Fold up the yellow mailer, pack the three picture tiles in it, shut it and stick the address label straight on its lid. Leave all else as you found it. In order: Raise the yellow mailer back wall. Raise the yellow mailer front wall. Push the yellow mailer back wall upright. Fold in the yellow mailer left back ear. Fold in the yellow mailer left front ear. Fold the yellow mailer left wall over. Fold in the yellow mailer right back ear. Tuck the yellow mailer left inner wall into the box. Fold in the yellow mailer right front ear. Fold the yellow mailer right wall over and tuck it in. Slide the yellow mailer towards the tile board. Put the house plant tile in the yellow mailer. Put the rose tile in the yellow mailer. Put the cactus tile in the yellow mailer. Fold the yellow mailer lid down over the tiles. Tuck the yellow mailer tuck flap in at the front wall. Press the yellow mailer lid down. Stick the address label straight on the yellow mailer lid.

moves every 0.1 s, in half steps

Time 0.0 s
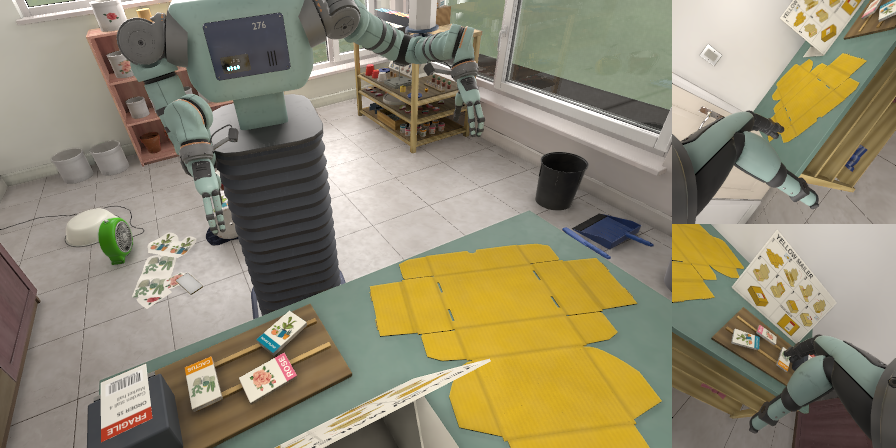C537 R429613417500600500523500403081t513490603i518589604m503590605e397617488 L573609490500600500477500597081t513510603i518411604m503411605e546583580

R497498501 L497496501
Re493500495
Re481502488
R498498499 L498498499
hold
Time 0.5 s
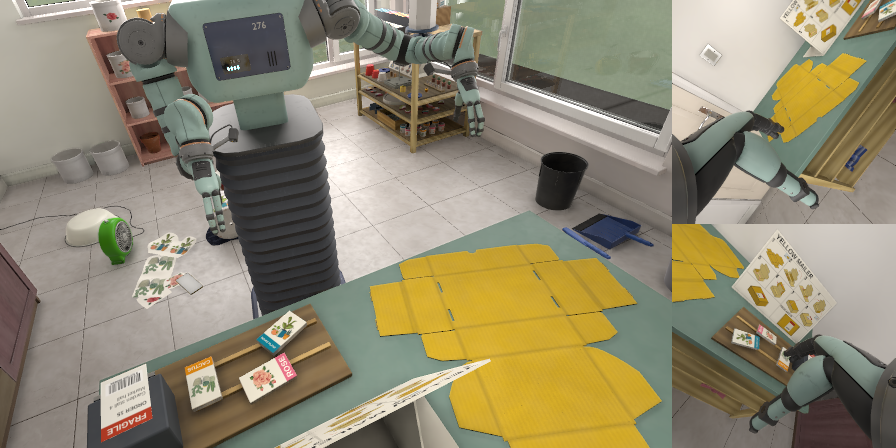C537 R429613417500600500524500403081t513490603i518589604m503590605e394618486 L573609490500600500477500597081t513510603i518411604m503411605e546583580

hold
hold
B501504502
B502514506
B504527512
B507538517
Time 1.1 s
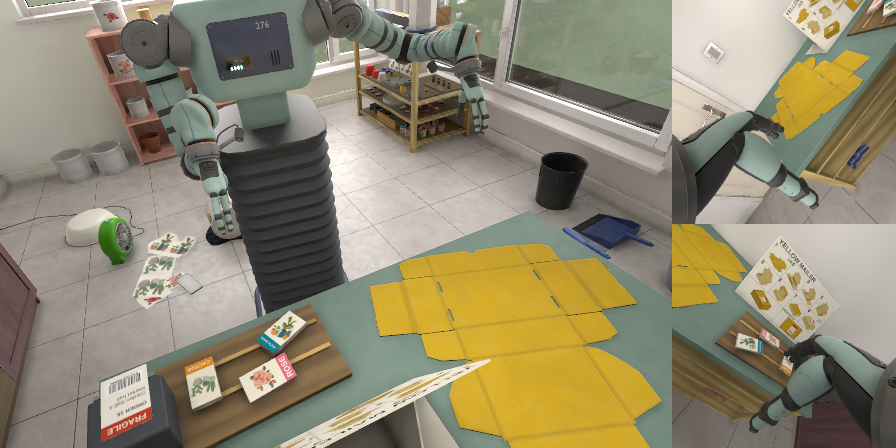C537 R435613417501600500525500403081t513490603i518589604m503590605e401618486 L578608493501600500475500597081t513510603i518411604m503411605e551583582

B508548521
B509555523
B509559525
B509561527
B509559526
